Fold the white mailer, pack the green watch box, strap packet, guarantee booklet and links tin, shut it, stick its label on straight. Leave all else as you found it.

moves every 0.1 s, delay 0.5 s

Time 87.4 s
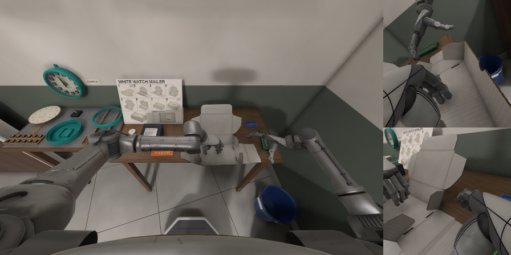C549 R593660346443577471455500589104t506461615i525643612m506642612r488643608e631617252 L529664345502600500402502480054t513484634i525414636m506414635r488414631e419605317 E500549

hold
Lt500501500
hold
hold
L498505499
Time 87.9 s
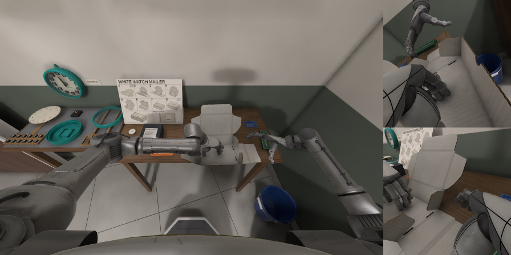C549 R593660346443577471455500589104t506461615i525643612m506643612r488643608e631617252 L530667345501600500402501480068t512491634i525407636m506407635r488406631e420607317 E500549

L498506499
Lm500499501
Li500499500
Lt500501501
hold
R496499501500501501500
R483503507497506509500 Lm500498500
R469508513494512518500
R461510516492515521500 Lm500497500
R460509514493515519500
R463506509495512515500 Lt500502500
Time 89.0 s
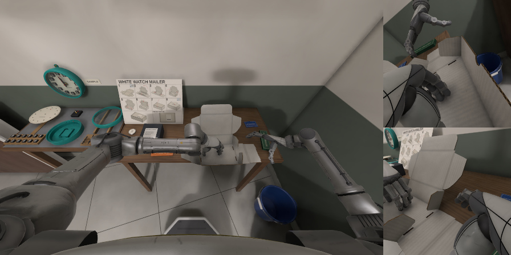C549 R593661346443577471455500589104t506461615i525643612m506643612r488643608e631617252 L530667346501600501402501480069t512492634i525406636m506407635r488405631e421607317 E500549

R467504503497509510500 Lt500499500i500501500m500501500
R473501498499506505500 Lt500494500i500504500m500502500
R478500494 Lt500488500i500507500m500504500
R485500490500502500500 Lt500490500i500505500
R490499486500502500500 Lt500492500i500503500m500502500
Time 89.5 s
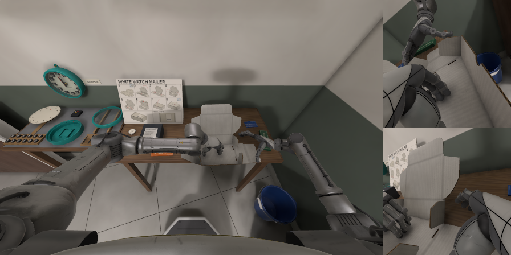C549 R578663353420555478473499596104t506461615i525643612m506643612r488643608e621627253 L530667345501600500402501479069t512491634i525406636m506406635r488405631e421607317 E500549

R494499484500503500500i501499500 Lt500495500i500501500m500499500
R496499485500504500500 Lt500496500i500499500
R496500488500505500500 Lt500498500
R495500492500506500500i500498501 Li500498500m500499500
R495500496500505500500i500497502 Lt500499500
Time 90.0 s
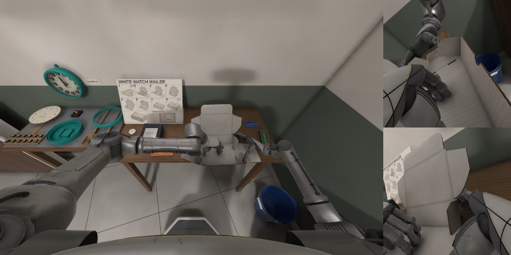C549 R564664351413547485483500599104t506461615i524644611m506643612r488643608e614633246 L530667346501600500402501479065t512490634i525410636m506409635r488405631e421607317 E500549

R497500498501504500500i500498501m500499501r500499501 Lm500499500
R498499499t500503502i499497502r500495505 Lm500499500
R499499499500501500500t499507505i499495504m500498501r500494506 Lt500499500
R499499500t499512508i499493505m500497501 Li500497500
Rt498514509i500492506m500496502 Lt500499500
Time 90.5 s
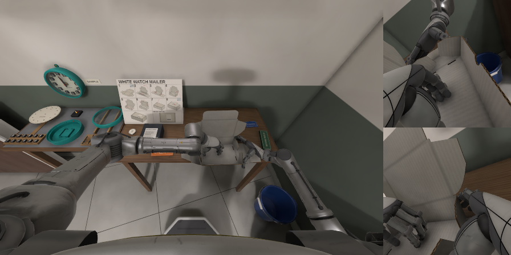C549 R562664346412547492491500600104t506461615i525644610m506643612r488643608e613634238 L530667346501600500402501480065t512491634i525410636m506408635r488405631e421607317 E500549

Rt498513508
R498500500500501500500t498512507i499491506m500495504r500497503 Lm500499500
R497500500t498511506i499491507m500495505r500495505
Rt498508504i499493506 Lt500499500
R496500500t498507503i500495504m500497503r500496503
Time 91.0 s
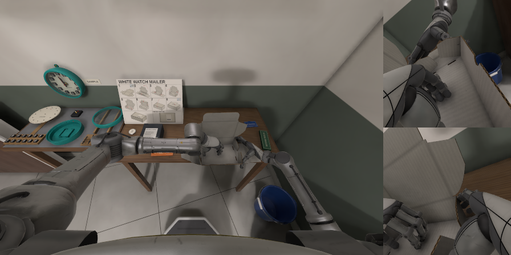C549 R562664346412547495495500600104t506464617i525641613m506641613r488638614e612635236 L530667346501600500402501480066t512491634i525410635m506408635r488405631e421607317 E500549

R496500500t499506503i500495503r500497502
R496500500t499505503i500496503m500498502
Rt499506503i500495503m500498502
R496500500t498511505i500493504m500497502r500499501
Rt498512505m500496501
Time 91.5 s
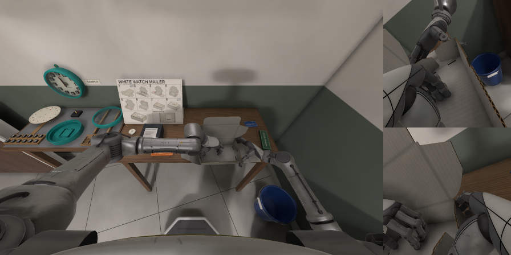C549 R562664346412547495495500600104t507471622i525634619m506634618r489633618e612635236 L530667346501600500402501480067t512492634i525410635m506407635r488405631e421607317 E500549

R496500500500501500500t498512506i500492504
R496500500t498510505m500496502r500499501
Rt498504501i500496502m500498501
R496499500t498500499i500498502m500500501
Rt498499498i500497502m500499501r500499501
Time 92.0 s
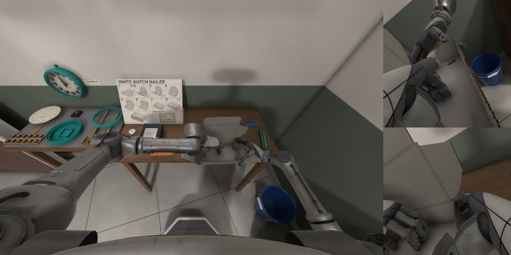C549 R562664347412547495495500600104t507473623i525632620m506633621r489630620e612635236 L530667346501600500402501480067t512492633i525410635m506407635r488405631e420607317 E500549

R497499500t497501501i500492505m500495504r500496503
R498499500t497506503i500489507m500493505r500494504
R498499500500500500500t497509504m500494504r500497501
Rt497512504m500497502r500497501
Rt497512504m500497501
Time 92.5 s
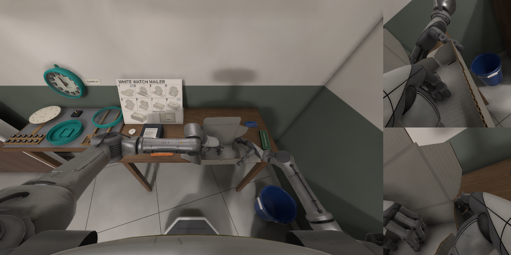C549 R562663347412547496495500600104t508479627i525631622m506631622r489629622e612635236 L530667346501600500402501480068t512492633i525409635m506407635r488405631e421607317 E500549

Rt497512504i501491504m500496501
R497500499t496513504i501490505
Rt496512503r501498501
R496500499500500499500t496513503
Rt496512503r501498501
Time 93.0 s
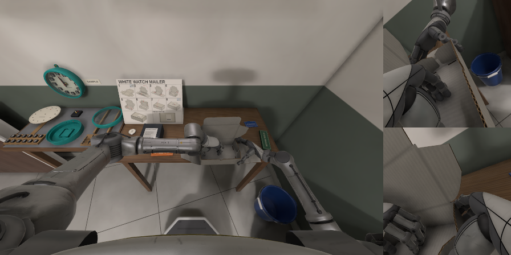C549 R562663348412547497497500600104t507478627i524628625m506628625r488625624e612635236 L530667346501600500402501480068t512492633i525409635m506407635r488405631e420607317 E500549

Rt495513504i500489504m500495502r500497501
Rt495513504 L498504499
Rt495513504 L498498499
Rt495514504i501491504 L499490499t500496501i500501500m500503500r500503500
Rt495515504 L499478500t500491500i500504500m500504500
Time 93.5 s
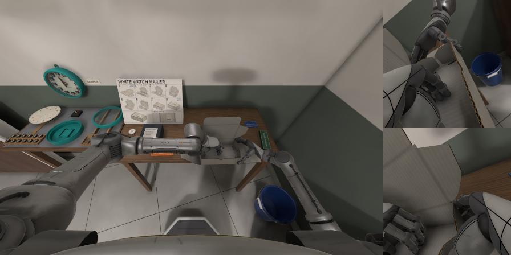C549 R562663348412547498497500600104t508480628i525628625m506627625r489625624e612635236 L530667346501600500402501480068t512492633i525409635m506407635r488405631e420607317 E500549

Rt495515504 L499469499t501486500i500508500m500506500r500505500
Rt495515504 L501465499501500500500t500499500i500501500m500501500r500501500
Rt495515504 L504463499502500500500t500501500i500501500m500503500r500504500
Rt495514504 L507462500505500501500i500501500r500504500
Rt495514504 L510464500507500501500t500499500m500501500r500502500
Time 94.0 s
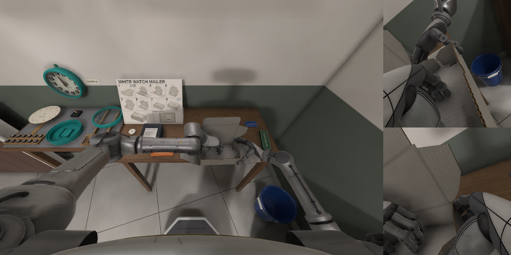C549 R562663347412547497497500600104t507479628i525626626m507626626r489623625e612635235 L530665345501600500402501479065t512490634i525409635m506408635r488407631e420606317 E500549

Rt495514504r501498501 L514465500509500501500t500497500i500504500m500504500r500503500
Rt495514504 L516466502511500501500t500494500m500502500r500506500
Rt495514503i499492503 L516470504510500501500t501480496i499511498m500506499
Rt495514503r500497501 L513475508509500501500t500499500i500502500m500501500r500501500e514485510
Rt495515504i499492504m499495502 L508482514506500500500t500499500i500501500r500501500
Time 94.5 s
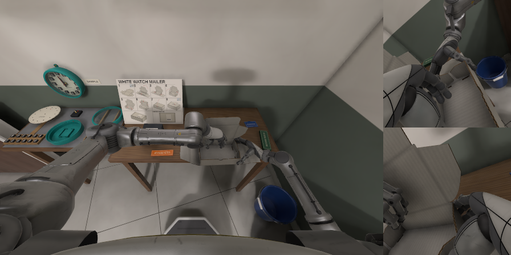C549 R562663347412547497497500600104t508479628i526626626m507626626r489623625e612635235 L532645346501600507402502479055t513485634i525414636m506413635r488413631e421598322 E500549

Rt495515504i499492504 L504488518504500500500t498508502m500501501
Rt495515504m499495502 L501493520
R499499499t495514504 L499498520
Rt495512503i500493503m499496501 L498500520
Rt495511503i500494503 L498502519
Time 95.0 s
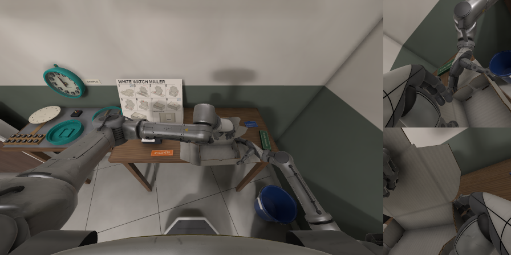C549 R562663347412547497497500600104t508479627i526626626m507626626r489622625e612635235 L539632349499598522402504480039t515474633i524421635m506417635r488417631e427592326 E500549

Rt495510503r501498501 L498502516
Rt495509503i500494503m499496501 L498502513
Rt495509502i500495502r501499501 L499501509
Rt495510503i500493503m499497501 L499501505
Rt495512504i500491504m499496501r500498501 L499500502
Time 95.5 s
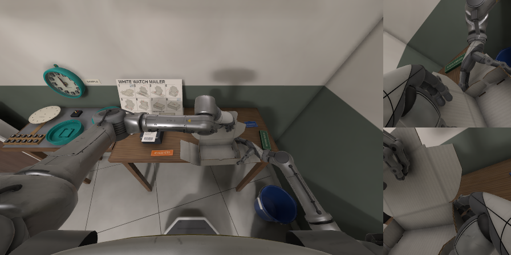C549 R562663347412547497497500600104t508479627i525627626m507626627r489622625e612635235 L540630360499597524402504480044t514479634i525419635m506419635r489419631e429588329 E500549

Rt495512504
Rt496512504 Lr499499501
Rt495516504i500490504m499495501r500497501
Rt495518505i499489505 L499500500
Rt495518505 L497503504r499498500
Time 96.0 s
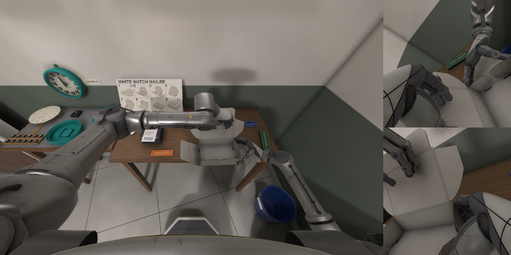C549 R562663347412547497497501600104t507478627i525629625m507627627r489622626e612635235 L540631365499597524402504480044t514479634i525419635m506419635r489419631e430587329 E500549

Rt495517504 L496506509500499500500
Rt495515504i500490504 L495508512
Rt495514504i500491504 L496507511500499500500
Rt495512503i500493503 L497504506r499501500
Rt495512503i500493503m499496501 L499501500
Rt495512503r501497501 L499497491r500502500
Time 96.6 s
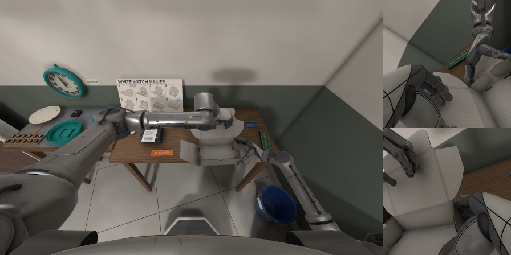C549 R562663347412547497497501600104t507479627i525628625m507627627r489622626e612635235 L540632366499597524402504480045t514480634i525419635m506419635r489418632e430587329 E500549

Rt495511503 L499493483
Rt495510503i500494503r501498501 L497490474r500502500
Rt495509503m499497501 L494490468
Rt495509503 L487492465499500500500r500501500
Rt495509503r500497501 L480494465497501499500
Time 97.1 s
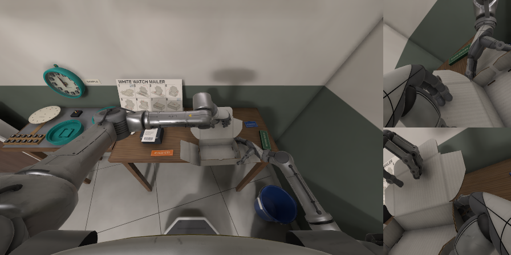C549 R562663347412547497497500600104t508479627i525628625m507626627r489622626e612635235 L538634370499597524402504479045t514480634i525419635m506419635r488417631e430587329 E500549

Rt496512503m499496501 L470498470495503497500e465501491
Rt496513503i499494502 L462500476493504496500r500499500
Rt496515504i499494503 L455503482491505494500
Rt495513504 L452503486489505493500
Rt495511503i500496502 L450505489490506493500
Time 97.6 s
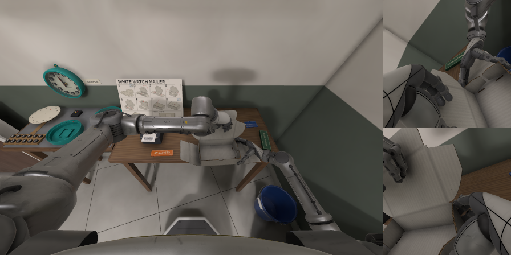C549 R562663347412547497497500600104t507478627i526626626m507626627r489622626e612635235 L535630356499597524402504479045t514480634i525419635m506419635r488419631e422590326 E500549

Rt496509503i500497502m500497501r500498501 L449507491492506492500
Rt496508502i500495502 L449509493494505490500
Rt496508502 L449511493496504489500
Rt496508502m499498501 L449513495499503488500
Rt496508503i499496502 L450513496500503488500
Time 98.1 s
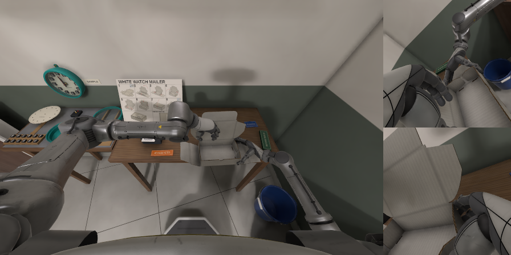C549 R562663347412547497497500600104t508479627i525626626m507626627r489621626e612635235 L515631345510599510402512485045t514480634i525419635m506419635r488418631e397588317 E500549

Rt496507502i499497501 L454512497500503489500
Rt496506502r500499501 L461511497500502490500
Rt496509503i500496502 L472508498500502493500
Rt496510503 L483505498500501496500
Rt496511503i500495502r501497501 L493501499500501498500
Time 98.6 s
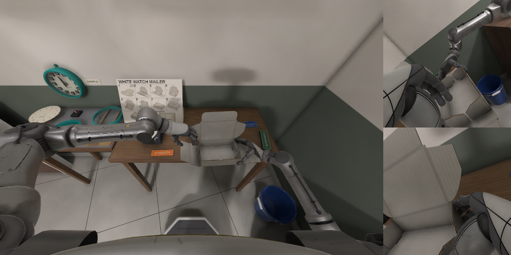C549 R562663347412547497497500600104t507478627i526626626m507626627r489621626e612635235 L490637341529596503405529492045t514480634i525419635m506419635r488418631e372580300 E500549

Rt496512503m500497500 L498500499
Rt496511503
Rt496510503i499496502r500497501
Rt496509503m499498501
Rt496509503
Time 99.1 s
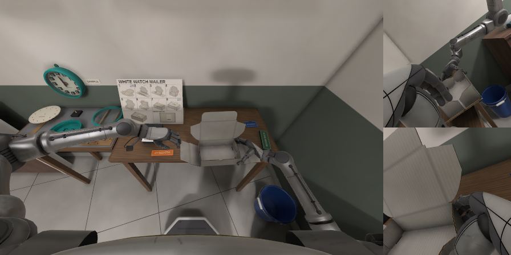C549 R562663347412547497497500600104t507478627i525626626m506626628r489622627e613635236 L476641341542591502409542495045t514480634i525419635m506419635r488418631e365580291 E500549

Rt496510503
Rt496510503m500498500 L501499499
Rt496511503
Rt496510503
Rt496510503
Rt496510503
Rt496510503 L498509498500499497500
Rt496511503 L495527496501499491500
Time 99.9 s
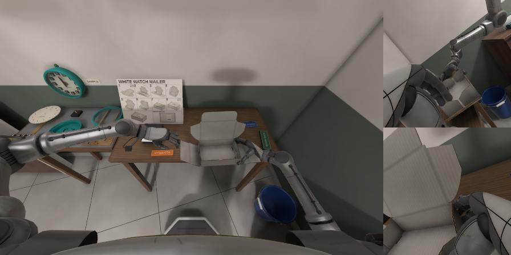C549 R562663347412547497497500600104t507478627i525626626m507626627r489621627e612635236 L475641341542591502409542496045t514480634i525419635m506419635r488418631e365581291 E500549

Rt496511504 L496537494501499488500
Rt496511504 L501536495501499489500e512546480
Rt496511503 L509527498501499492500
Rt496514504i500495502m499497501 L516516499500500495500
Rt496519505i499493503m499496501 L520506500500500497500
Rt496518505 L523500499500500497500
